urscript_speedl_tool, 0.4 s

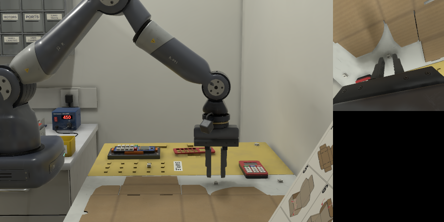R 124 361 1172, 1 100 0, -100 1 8, 24. Base. Camera 393, 0 17 99, 100 1 0

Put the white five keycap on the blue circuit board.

speedl(in_tool([0.000, 0.000, 0.009, 0.00, 0.00, -0.01]), a=5)
rq_move(199)
set_base([0.000, 0.000, 0.000])
